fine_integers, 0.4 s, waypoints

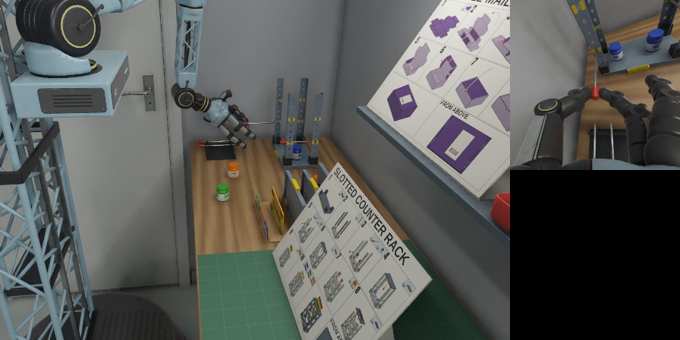R 560 506 910, 84 22 -50, 1 -92 -40, 9, tips 0 -17 175, 30 95 176, 0 15 177, -30 95 176. Base. Camera 349 -1068 1509, 15 88 -45, 99 -15 3
55992,50568,90980,-24281,2679,-13182,882,0,-1704,17491,3034,9474,17595,0,1508,17740,-3034,9482,17597,0,0,0

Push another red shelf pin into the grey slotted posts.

61720,50524,91144,-24263,2739,-13115,0,0,316,16550,3034,9537,17600,0,-1674,16077,-3034,9455,17608,18,3,1
